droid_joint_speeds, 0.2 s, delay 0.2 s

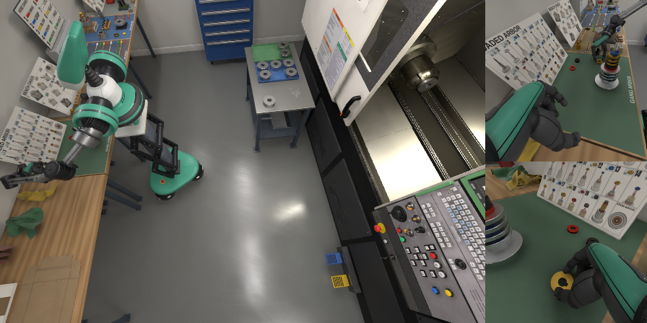R joints 35 52 -67 77 113 -31 -27, 450 -193 20, -21 46 -86, 91 42 0, 16, tips 15 24 125, 15 67 126, 7 44 71, -10 40 63, -21 39 57. L joints 66 50 -74 58 125 -78 -48, 497 273 202, -41 -28 -87, -57 82 1, 35, tips 15 -13 125, 15 -81 125, 7 -44 74, -10 -41 66, -21 -39 60. Torso joints 431. Base. Camera -684 943 1361, -4 -43 -90, -99 13 -2

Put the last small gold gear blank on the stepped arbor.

[0.05, 0.11, -0.03, 0.17, -0.07, 0.01, 0.16, 0.99, 0.000, -0.005, 0.000, 0.000, 0.005, 0.003, 0.000, 0.000, -0.005, 0.000, 0.002, -0.007, -0.002, 0.002, -0.007, 0.00, 0.01, 0.00, 0.01, 0.00, 0.00, 0.00, 0.64, 0.000, 0.000, 0.000, 0.000, 0.000, 0.000, 0.000, 0.000, 0.000, 0.000, 0.000, 0.000, 0.000, 0.000, 0.000, 0.000, 0.000, 0.000, 0.00]
